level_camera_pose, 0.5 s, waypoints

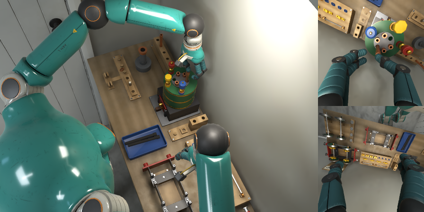R 124 873 273, 1 100 0, -61 1 80, 126, tips 0 -75 146, 12 74 147, -12 74 147. L 141 1002 702, 9 99 -3, -69 9 71, 18, tips 0 18 145, 12 -18 146, -12 -18 147. Base. Camera 1277, 2 87 48, 100 -2 0
R531718318501600500439501580126t500500500i500500500m500500500 L535751425509599497431509571018t500500500i500500500m500500500 B500500500

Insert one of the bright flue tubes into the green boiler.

L535761425509600496431509571026t500508503
